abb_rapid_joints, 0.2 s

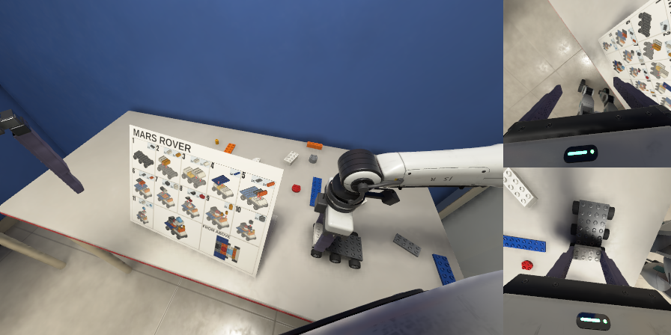R joints 77 67 -100 130 -109 76 7, 321 -262 50, 0 0 -100, -85 52 1, 63. L joints 129 59 -108 115 -66 96 -96, 380 270 311, 0 0 -100, 50 -86 0, 128. Torso joints 397. Base. Head -15 47. Camera 147 -21 566, 66 -18 -73, -26 -97 0
T_ROB_R: MoveAbsJ [76.8,66.9,-100.4,129.8,-108.5,76.2,6.8], vmax, fine, tool0;
T_ROB_R: g_MoveTo 62.6;
T_ROB_L: MoveAbsJ [129.4,59.3,-108.5,114.6,-65.6,96.4,-96.4], vmax, fine, tool0;
T_ROB_L: g_MoveTo 128.0;
Set_torso [397.1];
Set_base [0.0,0.0,0.0];
Set_head [-15.0,47.0];

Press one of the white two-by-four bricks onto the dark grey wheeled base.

T_ROB_R: MoveAbsJ [76.9,66.9,-100.4,129.8,-108.5,76.3,6.9], vmax, fine, tool0;
T_ROB_R: g_MoveTo 75.6;
Set_base [-0.2,0.0,0.0];
Set_head [-14.9,47.0];
